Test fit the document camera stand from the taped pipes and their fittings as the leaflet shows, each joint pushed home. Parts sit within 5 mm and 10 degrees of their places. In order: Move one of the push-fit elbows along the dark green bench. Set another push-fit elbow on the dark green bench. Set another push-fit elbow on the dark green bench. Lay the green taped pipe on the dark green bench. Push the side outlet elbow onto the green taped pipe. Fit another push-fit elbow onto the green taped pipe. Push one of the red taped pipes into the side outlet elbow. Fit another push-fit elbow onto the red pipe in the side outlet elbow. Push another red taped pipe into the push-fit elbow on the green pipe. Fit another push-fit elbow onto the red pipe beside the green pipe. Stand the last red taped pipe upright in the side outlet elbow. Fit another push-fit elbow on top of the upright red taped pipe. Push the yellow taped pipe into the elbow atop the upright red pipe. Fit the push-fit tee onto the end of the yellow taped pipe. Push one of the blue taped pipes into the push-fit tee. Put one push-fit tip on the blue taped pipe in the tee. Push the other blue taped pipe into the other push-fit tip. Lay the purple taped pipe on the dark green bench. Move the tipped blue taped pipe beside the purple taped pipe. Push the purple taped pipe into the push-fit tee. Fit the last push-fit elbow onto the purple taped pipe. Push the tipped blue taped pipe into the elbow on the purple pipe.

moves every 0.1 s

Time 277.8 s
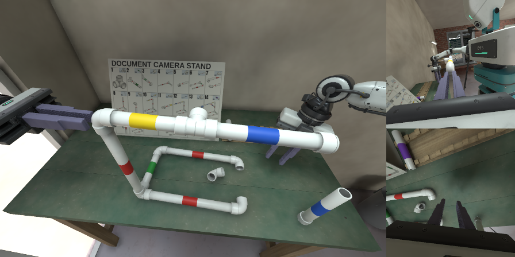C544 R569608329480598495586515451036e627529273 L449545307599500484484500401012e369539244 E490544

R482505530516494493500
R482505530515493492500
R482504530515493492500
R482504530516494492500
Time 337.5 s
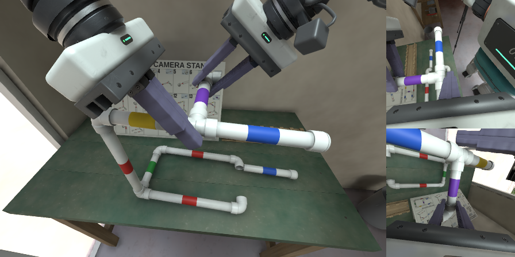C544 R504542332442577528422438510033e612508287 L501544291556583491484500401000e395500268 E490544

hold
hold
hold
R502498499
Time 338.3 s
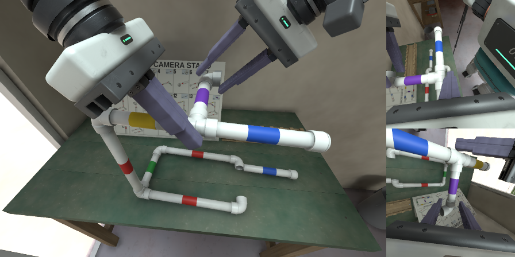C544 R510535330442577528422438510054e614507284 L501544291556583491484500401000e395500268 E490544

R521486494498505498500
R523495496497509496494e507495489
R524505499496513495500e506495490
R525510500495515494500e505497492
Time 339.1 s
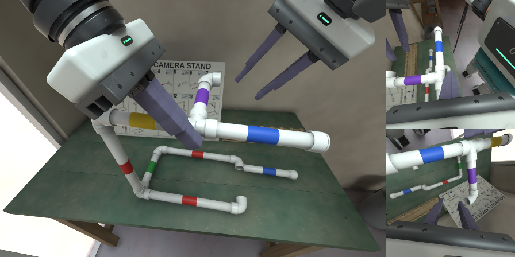C544 R532540329468588536427453549048e619506277 L501544291556583491484500401000e395500268 E490544

R525516500495516494500
R525520499495516494500
R526522499495516493500
R526525499495516493500
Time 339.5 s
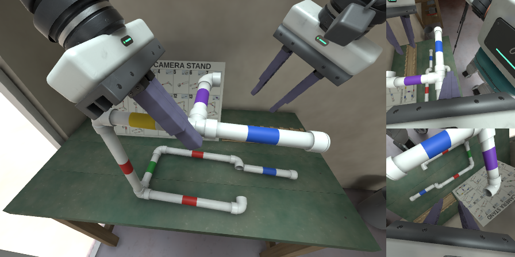C544 R543549329485593535438464569048e620506276 L501544291556583491484500401000e395500268 E490544

R526527499495516494500
R526528499495516494500
R526529498495516494500e501503500
R525530498495516494500e501503500
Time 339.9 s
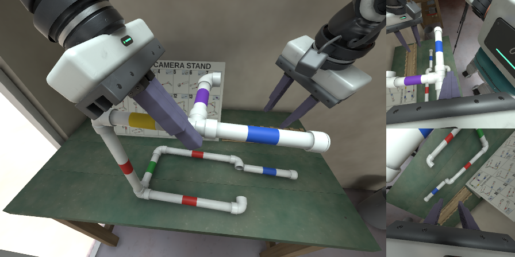C544 R555562328502596529454475585048e621509276 L501544291556583491484500401000e395500268 E490544

R526532498495516494500
R526535498495516494500
R525537498495516494500
R525540497495516494500
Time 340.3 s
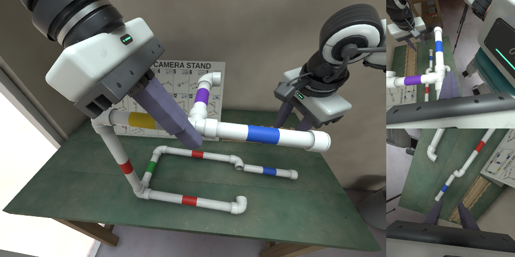C544 R566578327516597519476485596048e621512278 L501544291556583491484500401000e395500268 E490544

R525542497495516494500
R525544497495516494500e498509507
R525545497495515494500e496507508
R524545497495515494500
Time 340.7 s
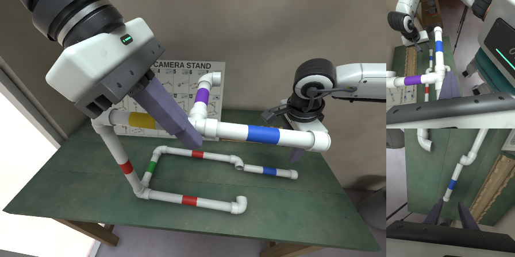C544 R578598325528596505499495600048e620517281 L501544291556583491484501401000e395500268 E490544

R524545497496516494500e497518510
R521540497496514495500e496520510
R516530498497510497500
R510517499499506498500 L500500500
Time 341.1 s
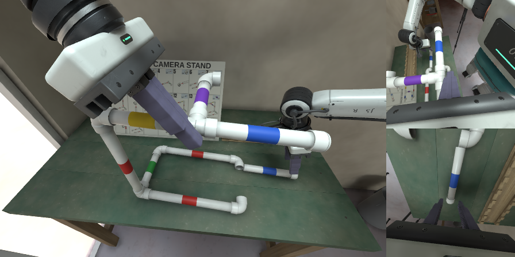C544 R586614324535594494518500598048e618524285 L501544291556583491484500401000e395500268 E490544

R504506499
R500501500
R499500500500500500500
hold
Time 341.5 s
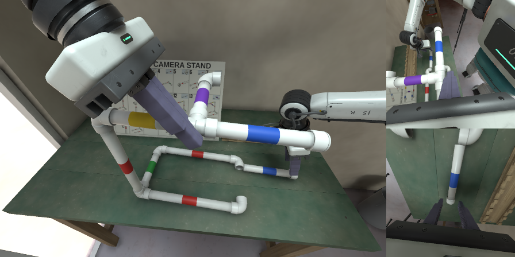C544 R586614324535593493519500598048e618524286 L501544291556583491484500401000e395500268 E490544

hold
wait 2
R504510500
R508520499500500501500e504512497
R511525498e506516495
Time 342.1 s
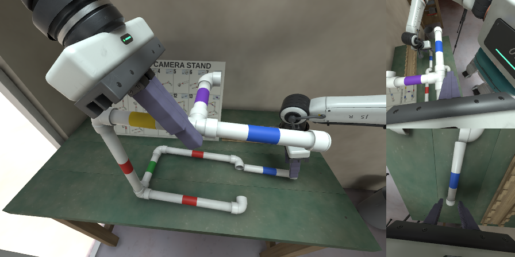C544 R588619324535594493519500598048e619527285 L501544291556583491484500401000e395500268 E490544

R510525499
R507518499
R503510499
R501504500
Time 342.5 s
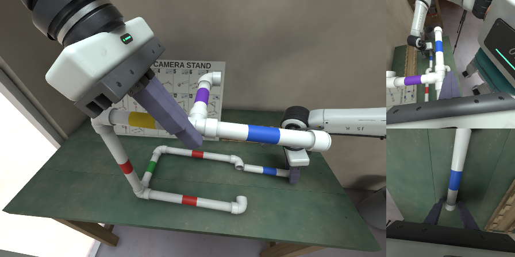C544 R591627323534594493519500598048e620531284 L501544291556583491484500401000e395500268 E490544

hold
R500500500
R500500500500500500460
R500500500500500500460
R500500500500500500460
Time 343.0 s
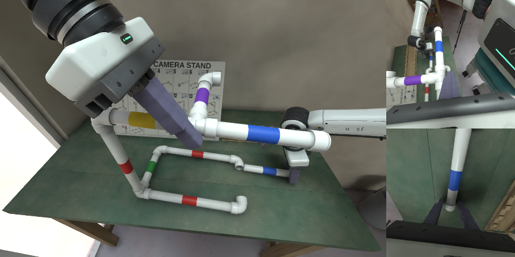C544 R591627324534594493519500598048e620531284 L501544291556583491484500401000e395500268 E490544

hold
R500500500500500500460
R500500500500500500490
R500500500500500500490
R500500500500500500490
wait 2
L500499499
L499491495
